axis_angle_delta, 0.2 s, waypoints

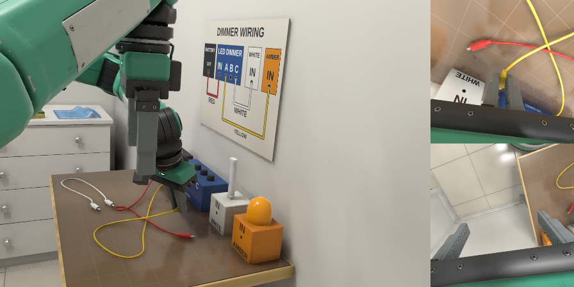R 449 -337 288, 0 0 -100, 0 100 0, 110. L 580 -9 56, 28 19 -94, -56 83 0, 11. Base. Camera 396 -806 424, 30 92 -25, 95 -29 8

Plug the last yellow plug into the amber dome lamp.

right position: 0.0 0.0 0.0; rotation: 0.99 0.07 0.10 0.1
left position: 1.6 -5.8 0.0; rotation: -0.05 0.01 -1.00 9.0; gripper: 0.0
base: 0.0 0.0 0.0
